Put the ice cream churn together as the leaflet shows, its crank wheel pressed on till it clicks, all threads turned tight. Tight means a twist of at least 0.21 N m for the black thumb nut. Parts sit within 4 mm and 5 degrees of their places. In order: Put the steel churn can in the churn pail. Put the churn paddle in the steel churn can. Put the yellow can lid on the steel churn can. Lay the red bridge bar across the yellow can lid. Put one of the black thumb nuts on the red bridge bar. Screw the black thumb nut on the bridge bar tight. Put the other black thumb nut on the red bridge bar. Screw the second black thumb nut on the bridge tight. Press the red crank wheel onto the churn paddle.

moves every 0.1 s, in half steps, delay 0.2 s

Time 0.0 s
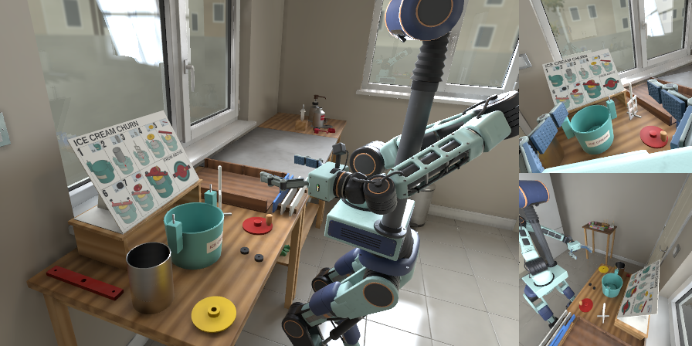C524 R517587453425507566566493575138e642541433

hold
B500501500
B499504500
B498509500
B496514500
B495518500
B494522500
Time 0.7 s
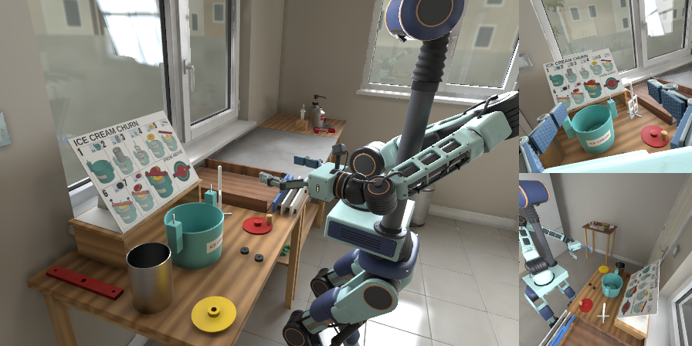C524 R516587451425507566566494575138e641541430

B493525500
B493528500
B492532500
B491534500
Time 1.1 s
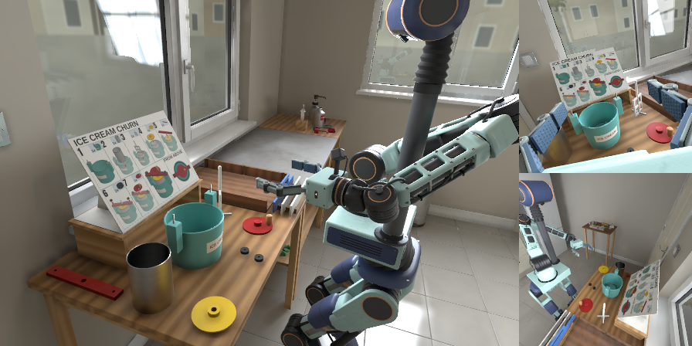C524 R513587441425507566566493575138e638541419

B491535500
B490537500
B490537500
B490538500
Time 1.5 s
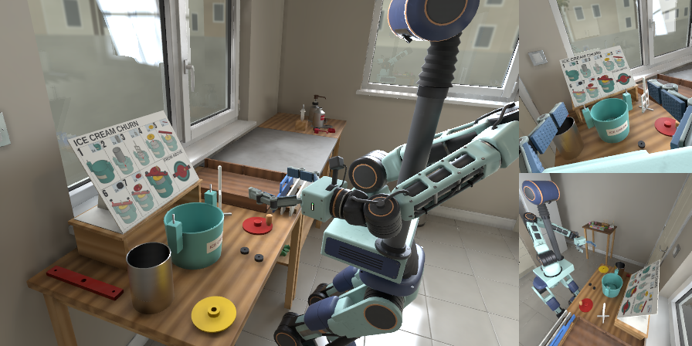C524 R509587426425507566566493575138e634541404

B490537500
B490537500
B491535501
B492534501
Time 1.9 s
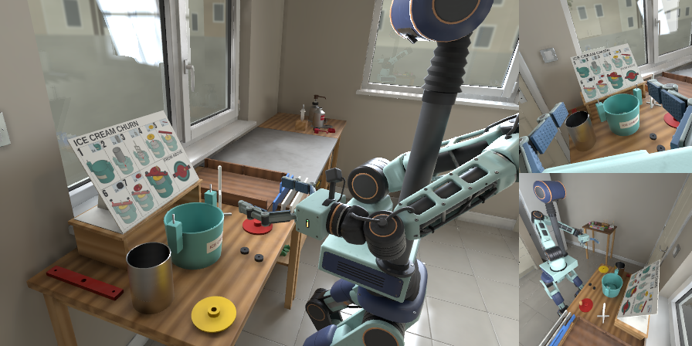C524 R504587410425507566566493575138e629541388

B492531500
B492528500
B493525500
B495522500
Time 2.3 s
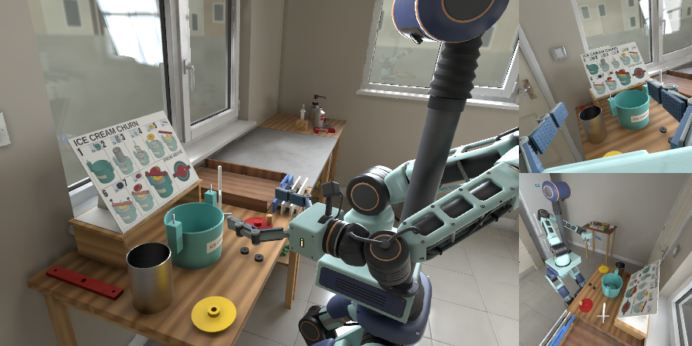C524 R499587395425507566566493575138e625541374

B496517500
B496513500
B497509500
B499505500
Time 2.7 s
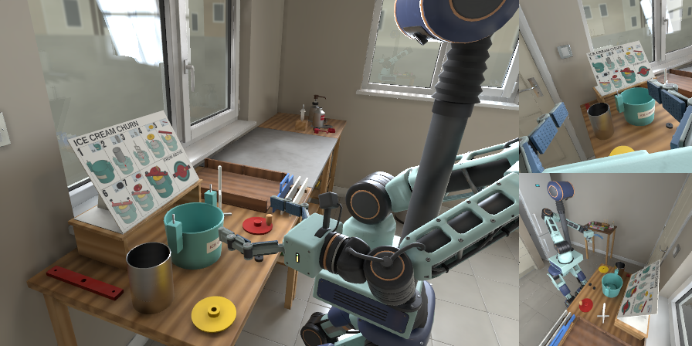C524 R497587387425507566566493575138e622541367

hold
hold
hold
hold
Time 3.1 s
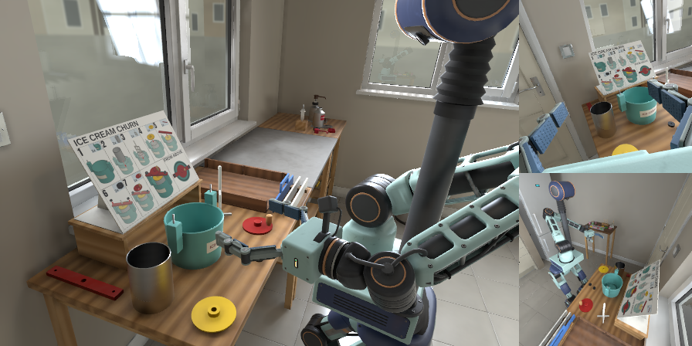C524 R496587385425507566566493575138e622541365

hold
Re517526492
Re530552485
Re533560484
Re529560484
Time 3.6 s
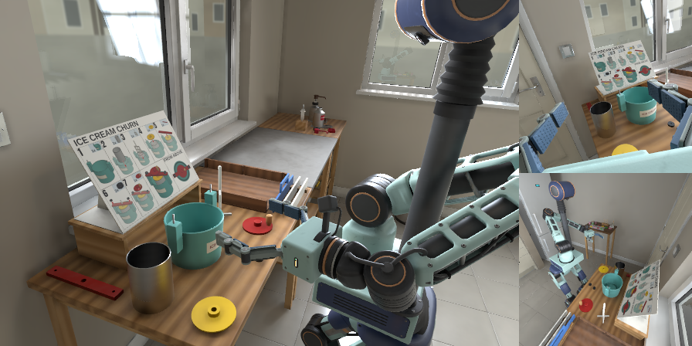C524 R496587385425507566566493575138e625547364

Re527564483
Re521558485
R483508499494502498500
R459522500488506493500
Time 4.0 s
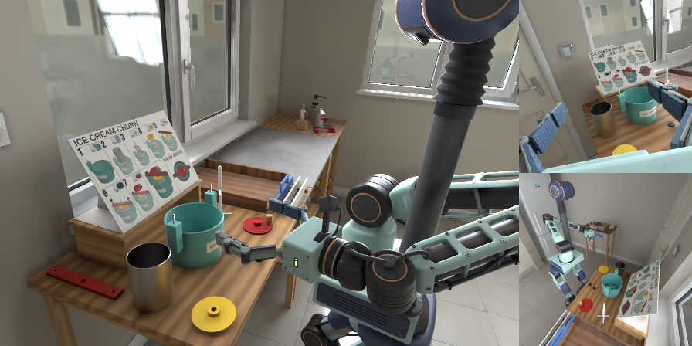C524 R496587385425507566566493575138e631560360

R432538502482510486500
R425540503480510485500e407470452
R451524503
R487506501496500498500
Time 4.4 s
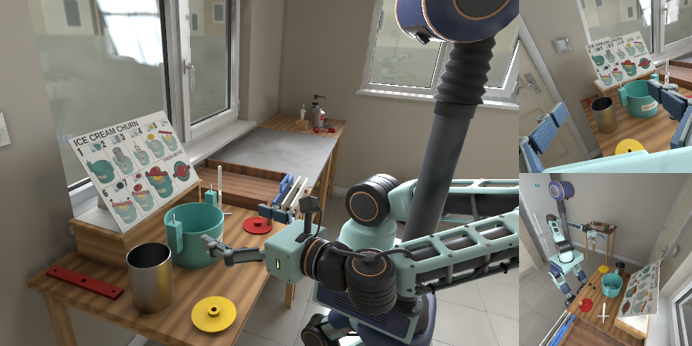C524 R486593385430518569570496572138e616555351

hold
hold
hold
R500500500
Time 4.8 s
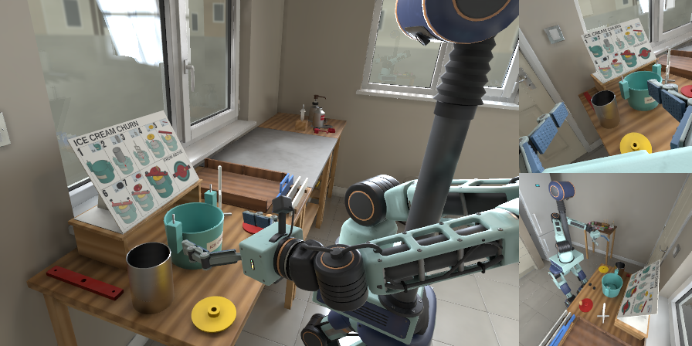C524 R482594385431522569571497571138e614555350

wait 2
R520490484494502504500
R540476467485502509500
R558464451479502513500
R569458440476502516500
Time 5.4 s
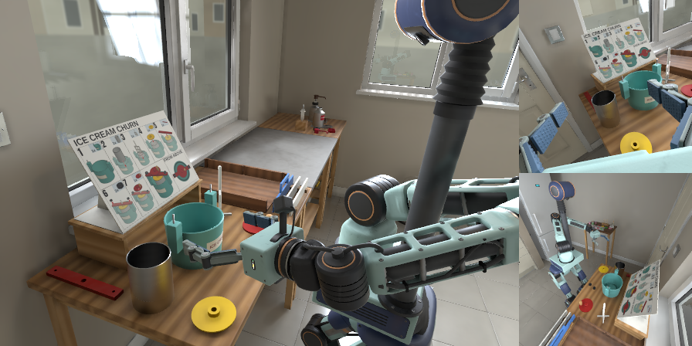C524 R485593383431523569571501570138e618554353

R578456433473502517500e562502548
R584458436471500516500
R584464440470498514500
R588468442471498512500
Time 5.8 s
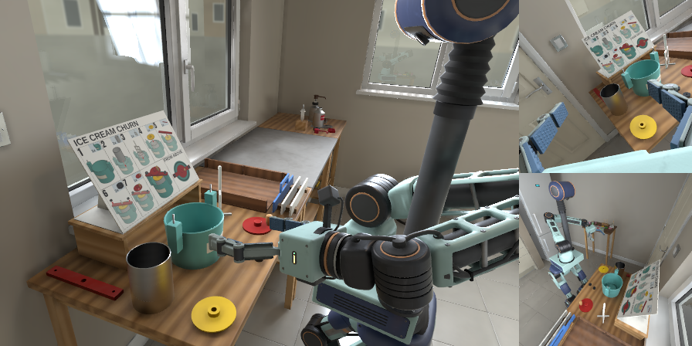C524 R500584370429528564570522568138e630552364

R591470443470496509500e547506557
R593472444468494508500
R597474450469492506500
R597476456471492503500
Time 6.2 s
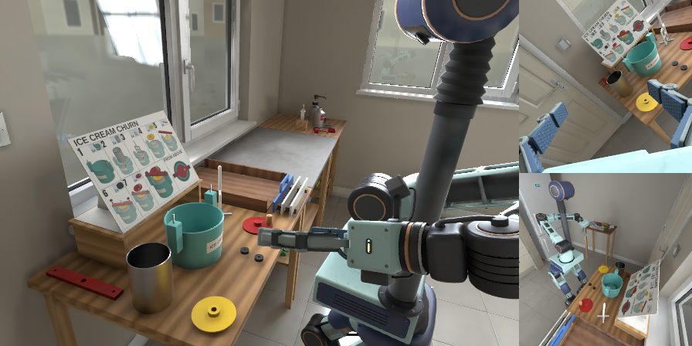C524 R519577357424535555565543563138e641553378

R601476460471490501500
R604476464471488501500e535510571
R605478473471488501500e532514572
R607478478470486498500e527510574
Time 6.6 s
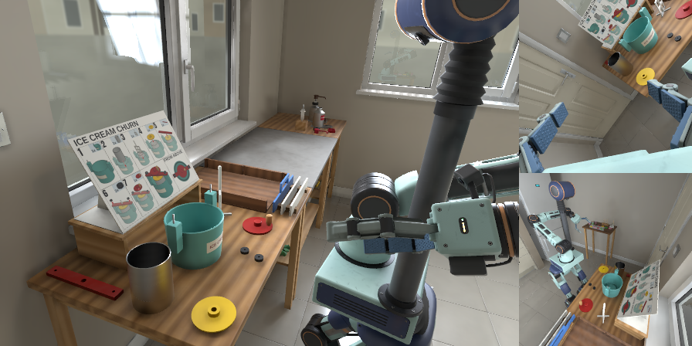C524 R541572348419544540559558556138e649553393

R605476488472486495500e521504578
R608474496474484495500e518506581
R606476506475486494500e514510580
R607476515475486492500
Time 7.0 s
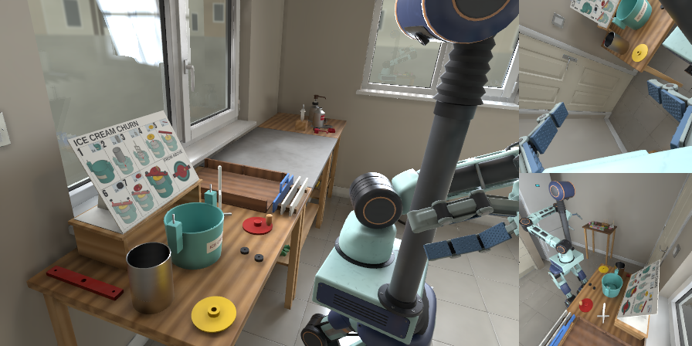C524 R564567344417552520554568549138e654555411

R602474526477484492500
R597472537477484492500e488486601
R594470549476484490500e479484606
R588470559477486488500
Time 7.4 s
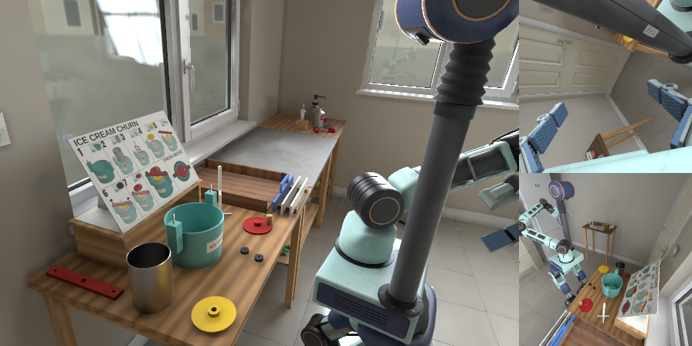C524 R586561348418557500552574542138e655556431

R581468569478486486500e470496602
R569468577478486486500e455488605
R551464589478488484500e449492604
R536462594477490482500e437490602
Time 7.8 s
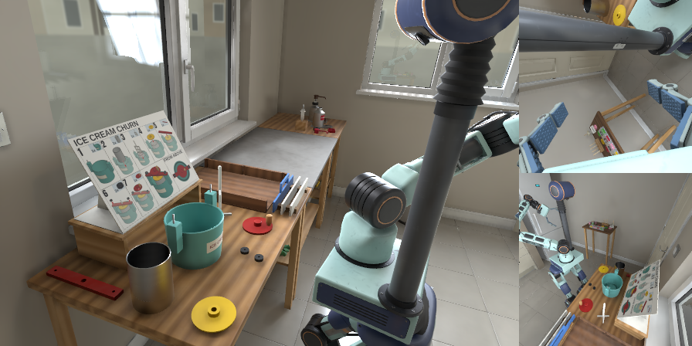C524 R605554361425563480554576535138e648555454

R513460597476494479500e433494597
R489462597477498477500e441508582
R466462594479502474500e449516570
R447466588481506472500e452514558
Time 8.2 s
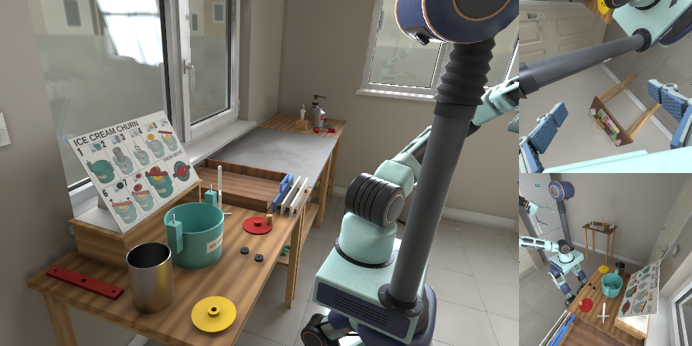C524 R611546382436567463563574525138e634555476

R428468578481510472500
R416472569482514471500
R408476559486516470500
R403480550488518471500
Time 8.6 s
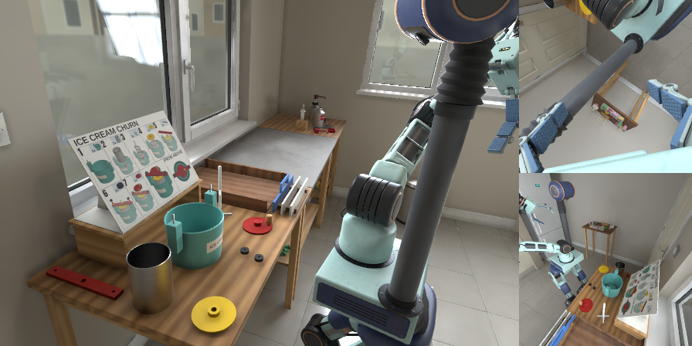C524 R599539400449573454578561512138e624557487

R395482542491520470500
R395486538493522471500
R393488531495524472500e486462487
R392488528495524472500e487454479
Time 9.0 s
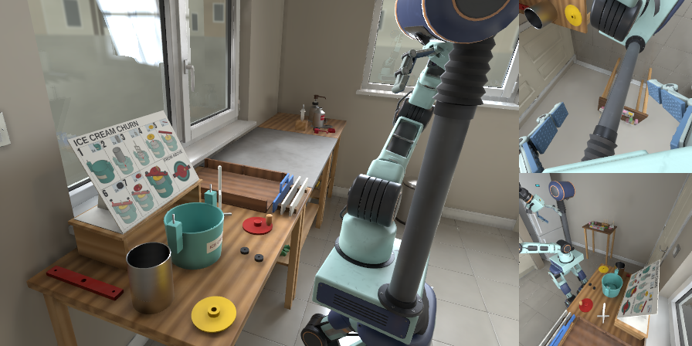C524 R578534410462579452591541497138e616552490

R391488526496526474500e479450478
R391488527498528475500e471446477
R393490526498530475500e466442473
R396490525498530475500
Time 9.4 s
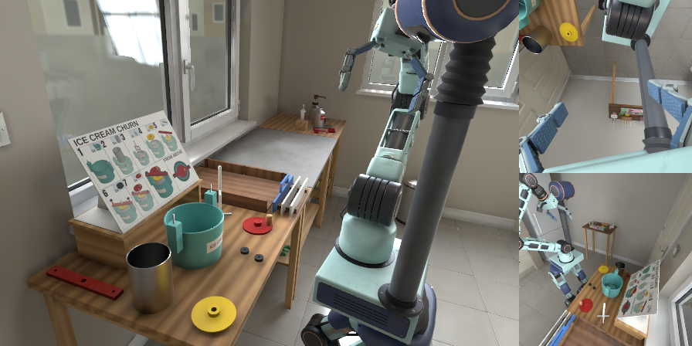C524 R555532417473585455596520479138e610541485

R396490525499532478500
R395490527500532480500
R399490529499534482500e455446462
R402490530499536482500e452450460
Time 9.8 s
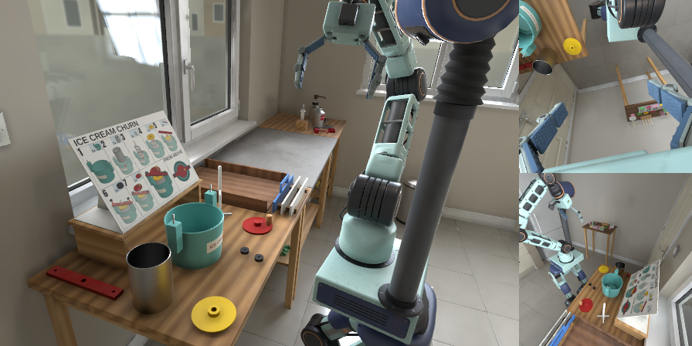C524 R533529422481589458591500459138e601528478

R404486531502536486500e452450454
R410482529503536488500e453452447
R416478529505540493500e456456444
R420476529506540496500
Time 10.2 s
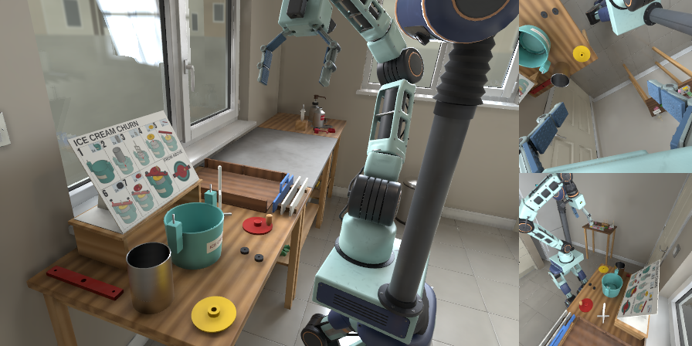C524 R513527428484591462578488438138e589517468

R427476528506536496500
R435478525506532496500
R453484519505524498500
R471488512502516501500
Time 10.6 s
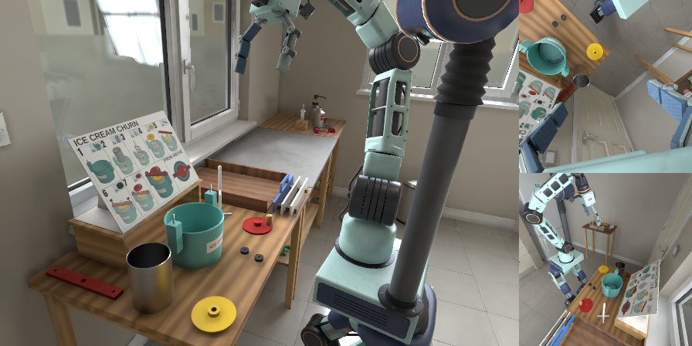C524 R496522434480593470558486420138e579509456

R486494507501508503500
R494498504
hold
hold
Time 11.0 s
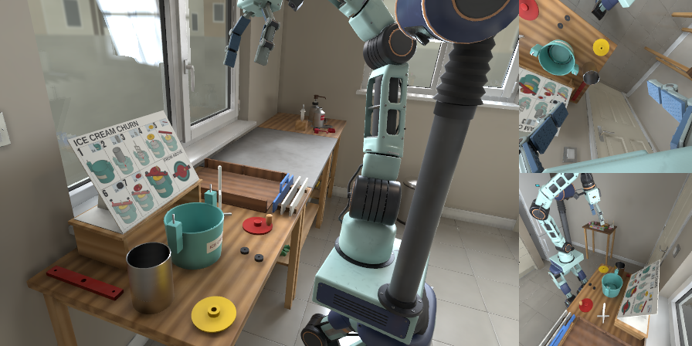C524 R491520436478594473550487414138e576508453

hold
hold
R498496499502500501500
R497494497505500504500
R494492493508500506500
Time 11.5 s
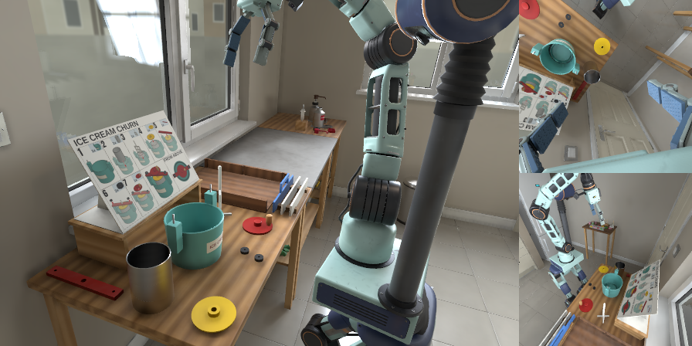C524 R491520436477594474550488414138e576508452

R493490491512500507500
R489486489513498510500e507490473
R486486487515498511500e510490467
R482486486519500512500e507490464
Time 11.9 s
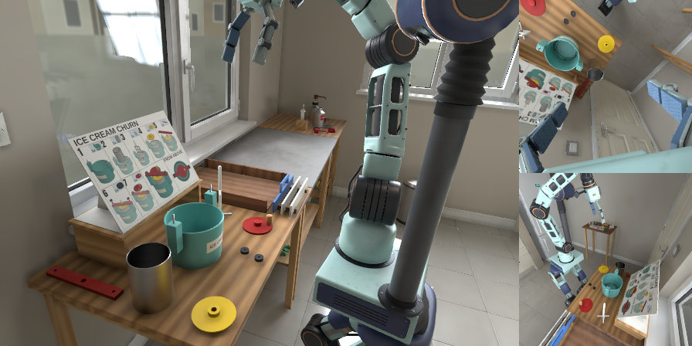C524 R489518434473594480550496414138e577507449

R477486482521498513500e505490463
R474484480523496512500e501490457
R467486480525496513500e495490455
R462490477526496511500e494492454
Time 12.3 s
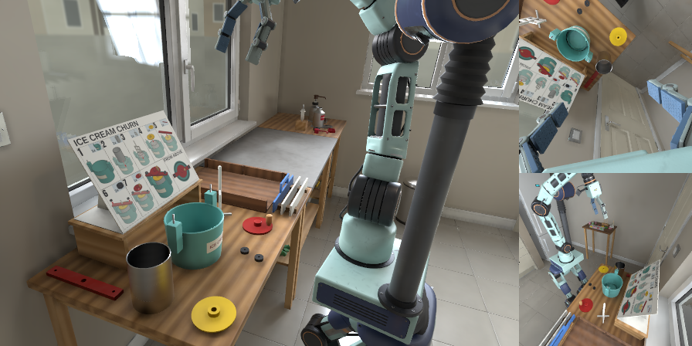C524 R485515431464593493551513415138e578504440

R456494477528494510500e488492451
R447500476530492511500e482492451
R438506476531492509500e475496450
R432512480530490506500e468498454
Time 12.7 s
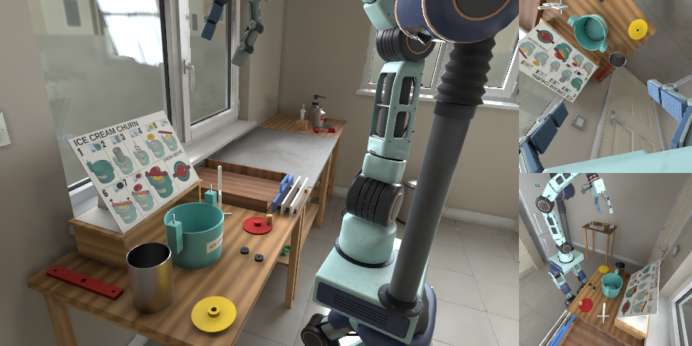C524 R476513426457590510553534422138e575502430

R426518484529488504500e461498459
R420528488530486502500
R416542493531486498500
R500500500500500500500
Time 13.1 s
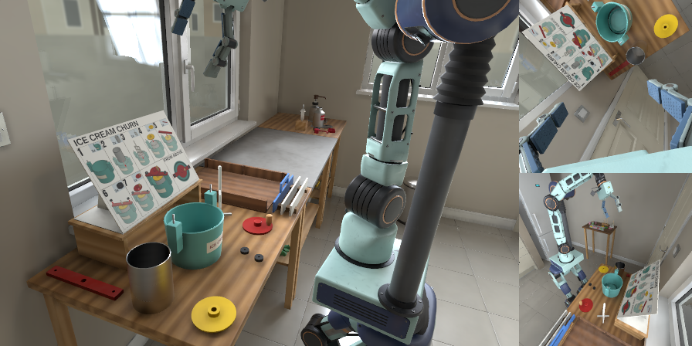C524 R461516422453584526557552436138e566502420

hold
hold
hold
hold
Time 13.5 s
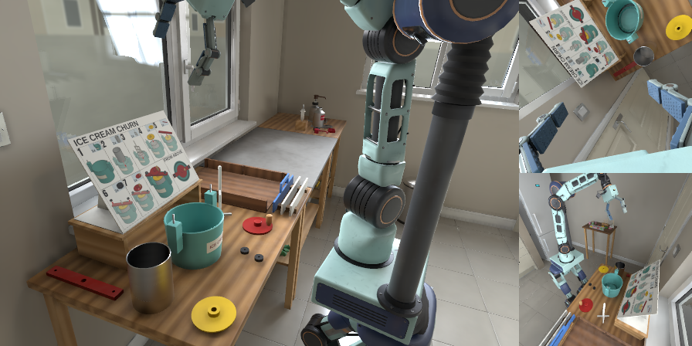C524 R460516423452583528558554439138e566502420

hold
R501500503
R497512503503500497500
R497526507507502494500
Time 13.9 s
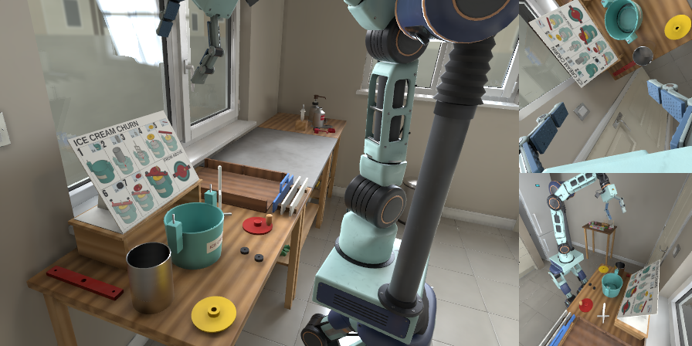C524 R459517422452583528558553439138e566502420

R495542511511504489500
R495558517514504487500
R494576524520504483500
R498588530524502480500
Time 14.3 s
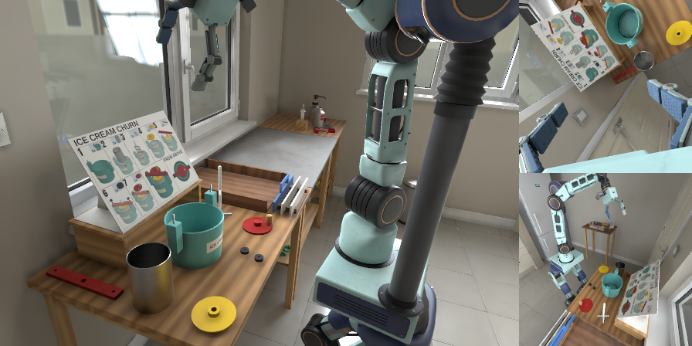C524 R458524424458584534560554441138e565502419

R500602535528502475500
R496614540535496469500e465504490
R485612535538486466500e451508492
R472608530539476464500e441512495
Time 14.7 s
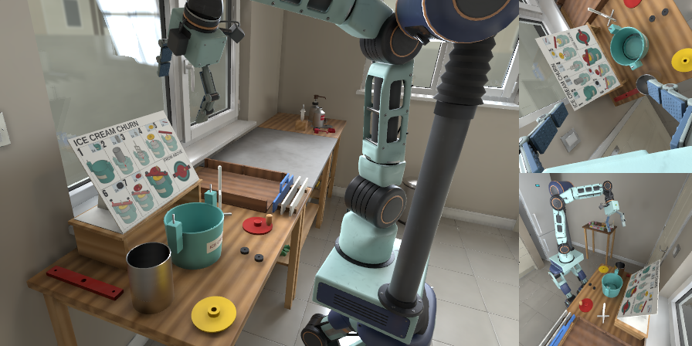C524 R458544431472582551568554451138e560503417

R467610521535468463500e435516499
R466614518532462461500e433518509
R471618518528458460500e433520519
R473622512524456458500e434522528
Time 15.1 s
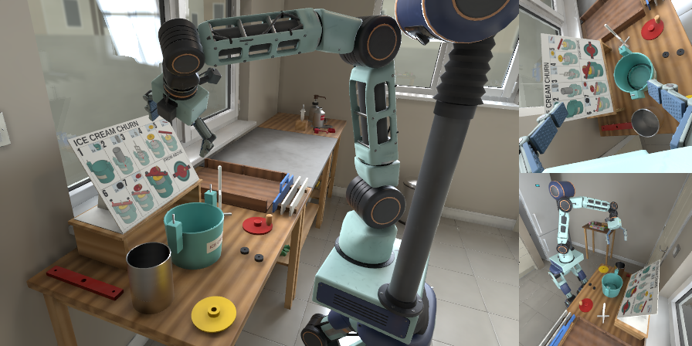C524 R452568437481571568588542480138e546506417

R478622506519452460500e436526538
R482620497514450462500e443528547
R488614488509448465500e451528555
R490606478503446468500e458530563
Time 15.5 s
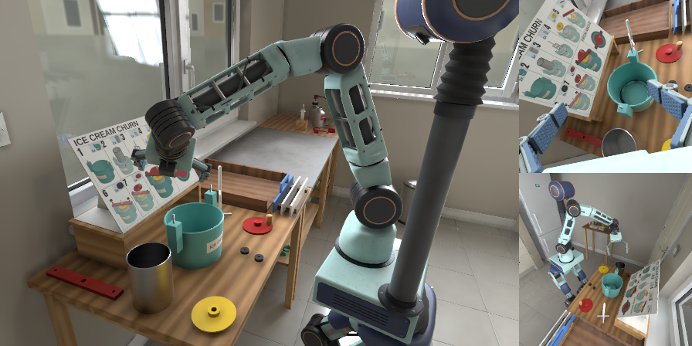C524 R446594439478565573597513518138e532512425

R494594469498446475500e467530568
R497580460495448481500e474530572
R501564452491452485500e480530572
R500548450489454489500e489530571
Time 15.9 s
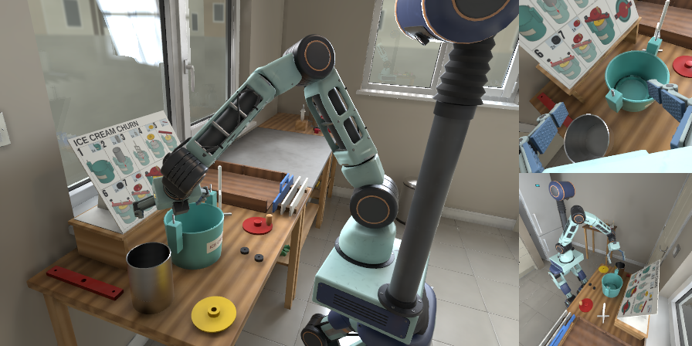C524 R445616434465569563583493555138e524519439

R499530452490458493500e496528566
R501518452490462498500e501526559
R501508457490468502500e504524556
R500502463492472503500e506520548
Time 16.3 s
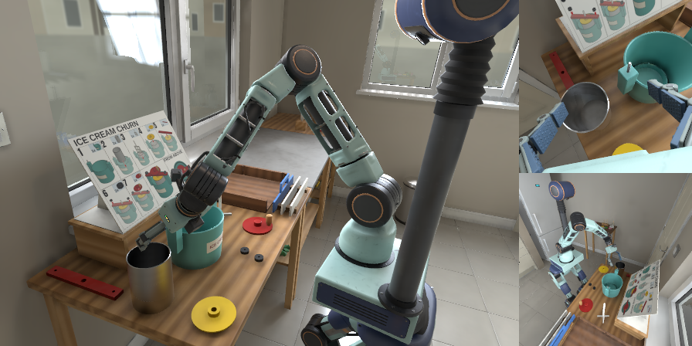C524 R445625423452576544560492579138e522525453

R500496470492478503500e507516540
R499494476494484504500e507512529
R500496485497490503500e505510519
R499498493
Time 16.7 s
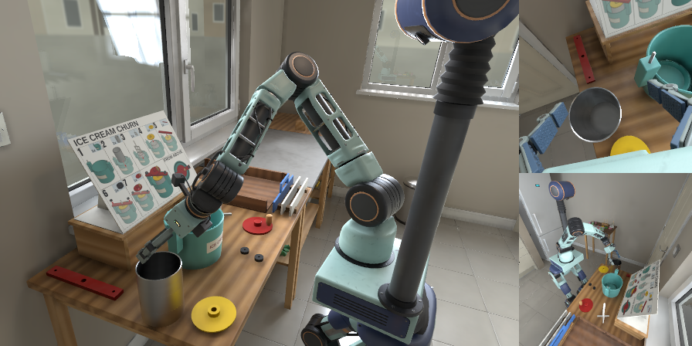C524 R445625416443577530544498590138e523528462

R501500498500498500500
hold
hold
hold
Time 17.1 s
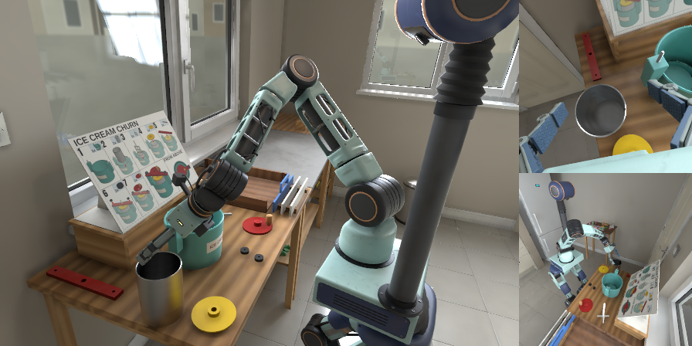C524 R445624414441576527540499591138e524529463

R501508494498492499500
R504516486498482499500
R505524483500474500500
R504526480501470498500
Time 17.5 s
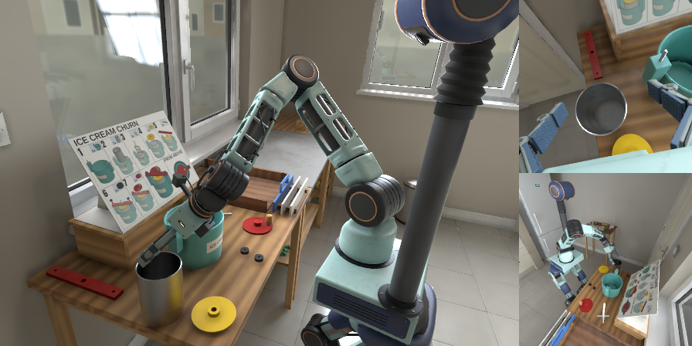C524 R445626413440577522535500594138e524530464

R503528482499472497500e501520529
R504530486498478499500e495524526
R501540492498486499500e484528517
R496546494500494500500e473530508
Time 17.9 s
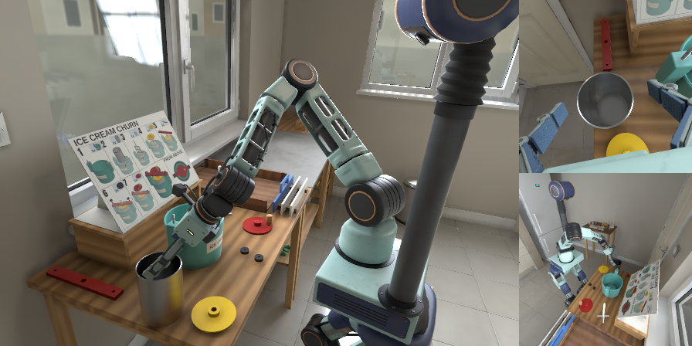C524 R446632409437577510515500599138e524533469

R489546500500498500500
R484536502
R484524502
R488516502
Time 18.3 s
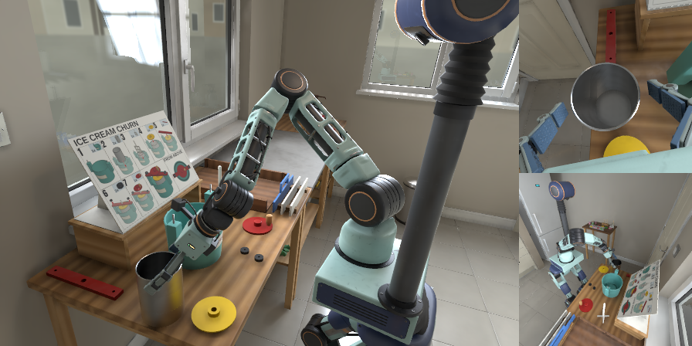C524 R444641408437577508513500599138e518540470

R495508502
R497502501
hold
R500500500500500500462
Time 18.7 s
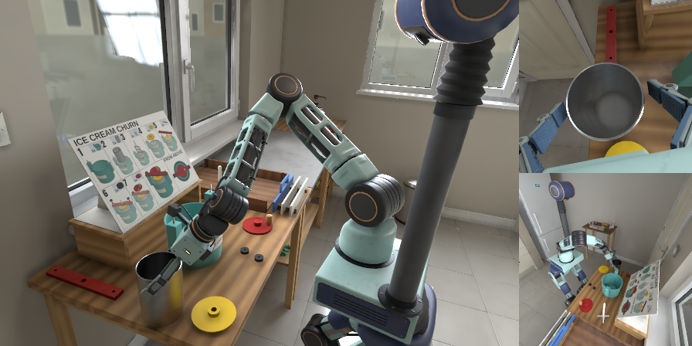C524 R442643409437577508513500599138e516541470

hold
hold
hold
hold
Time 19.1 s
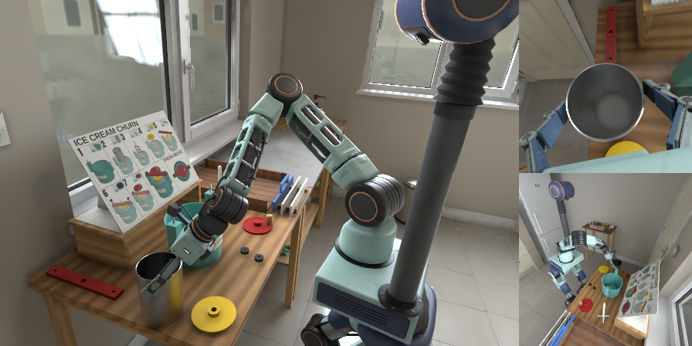C524 R442643409437577508513500599113e516541470

hold
hold
hold
hold
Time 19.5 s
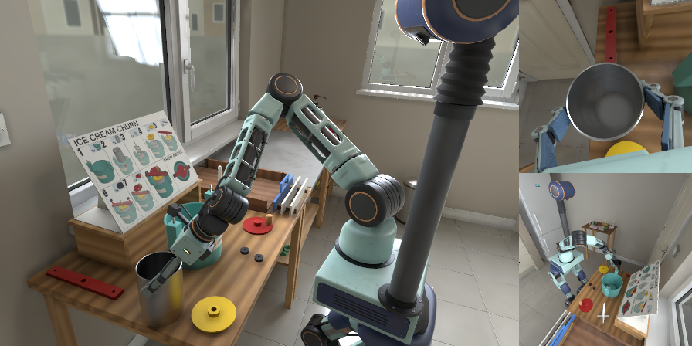C524 R442643409437577508513500599109e516541470

hold
R502474501
R505444504e537462500
R515412511500502500500e562444502
R526398520499506502500e582436502
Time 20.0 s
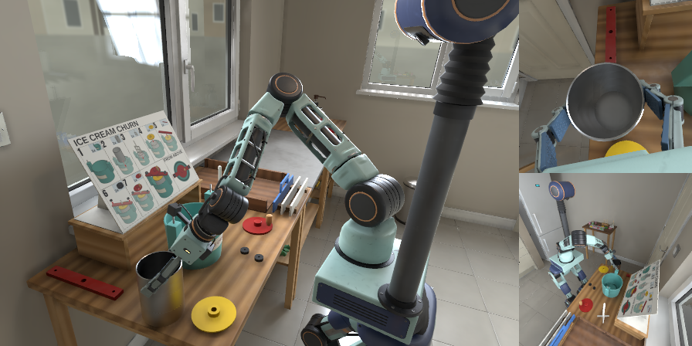C524 R442640409437577508513500599109e520537470

R535394526499508502500e594436503
R540396530501508503500e598448505
R540400534501508503500e597464513
R539404541500508500500e592482524
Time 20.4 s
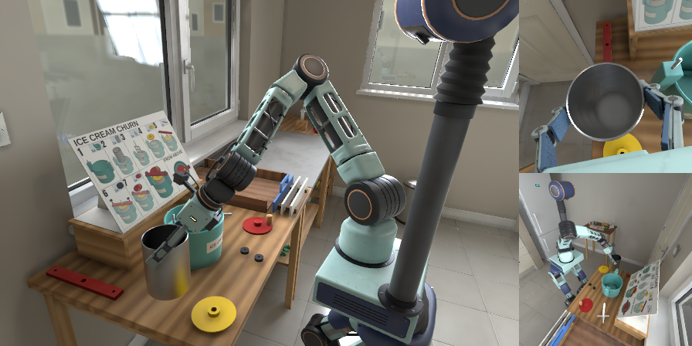C524 R449619414438578510517500599109e540525471

R539410556500508500500e588500537
R538422570499510502500e584516547
R533442586501510503500e578530551
R528460599502510501500
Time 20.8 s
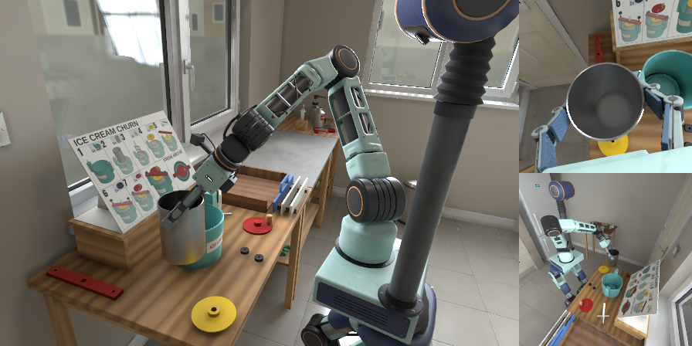C524 R457599424439578514522500597109e559524479

R523476610502510501500
R520488611499510502500
R519496610499508502500
R513500608500508500500
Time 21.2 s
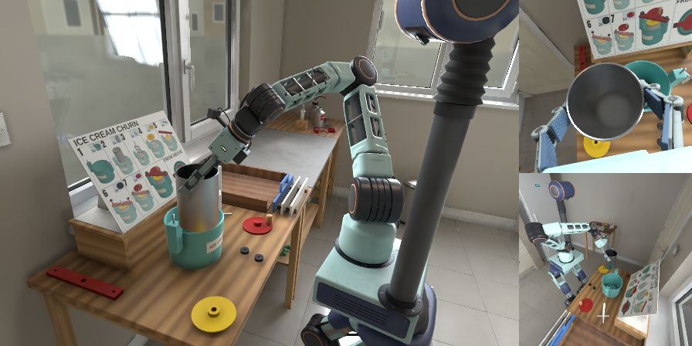C524 R463592445439577518529500596109e575533489

R497512590502510501500
R475524565502508501500
R449540544502508501500e456504507
R435556525500508500500e430504507
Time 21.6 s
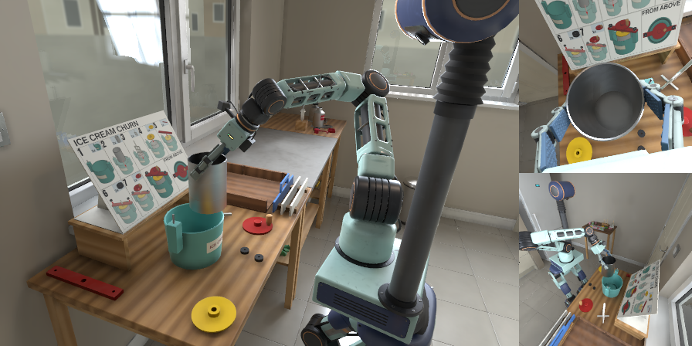C524 R464594466440577522535500594109e582540494

R449574509e437508506
R473582502500502500500e455516509
R492586499e468524515
R500588496e472532519
